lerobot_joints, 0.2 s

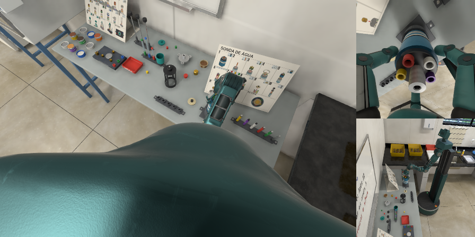R joints 13 19 99 9 -79 167, 532 -86 999, 0 0 -100, -100 -3 0, 77, tips 0 -45 152, 42 24 152, -41 24 152. Torso joints 818. Base. Head 15 67. Camera 87 14 1688, 38 10 -92, 25 -97 0
{"j1.pos": 12.9, "j2.pos": 18.9, "j3.pos": 98.5, "j4.pos": 9.3, "j5.pos": -78.7, "j6.pos": 166.7, "grip.pos": 52, "thumb_x.pos": 0.0, "thumb_y.pos": -45.2, "thumb_z.pos": 152.2, "index_x.pos": 41.6, "index_y.pos": 24.0, "index_z.pos": 152.4, "middle_x.pos": -41.1, "middle_y.pos": 23.7, "middle_z.pos": 152.2, "t1.pos": 817.6, "forward.pos": 0.0, "left.pos": 0.0, "turn_left.pos": 0.0, "pan.pos": 14.5, "tilt.pos": 66.6}

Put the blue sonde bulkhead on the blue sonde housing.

{"j1.pos": 13.4, "j2.pos": 19.8, "j3.pos": 101.3, "j4.pos": 11.0, "j5.pos": -82.8, "j6.pos": 164.8, "grip.pos": 55, "thumb_x.pos": 0.0, "thumb_y.pos": -49.8, "thumb_z.pos": 152.2, "index_x.pos": 44.2, "index_y.pos": 25.6, "index_z.pos": 152.4, "middle_x.pos": -44.6, "middle_y.pos": 25.7, "middle_z.pos": 152.2, "t1.pos": 817.6, "forward.pos": 0.1, "left.pos": 0.0, "turn_left.pos": 0.0, "pan.pos": 14.5, "tilt.pos": 66.6}
